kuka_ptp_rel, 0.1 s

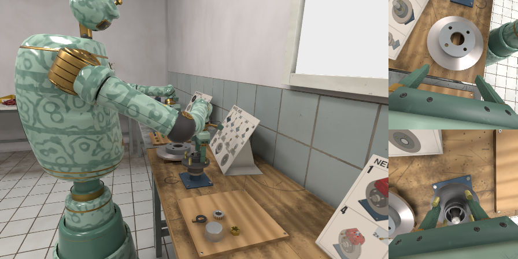R joints 65 14 -75 84 97 -115 102, 469 -38 99, 0 0 -100, 1 -100 0, 63. L joints 31 66 -29 90 126 -99 -50, 428 388 136, 1 -48 -88, -100 -1 -1, 110. Torso joints 370. Base. Camera 190 -911 479, 27 92 -27, 96 -27 2

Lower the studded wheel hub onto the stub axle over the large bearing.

R: PTP_REL {A1 2.14, A2 0.79, A3 -0.23, A4 2.08, A5 3.35, A6 -1.85, A7 2.50}
L: PTP_REL {A1 0.03, A2 -0.04, A3 -0.02, A4 -0.05, A5 -0.01, A6 -0.03, A7 0.00}
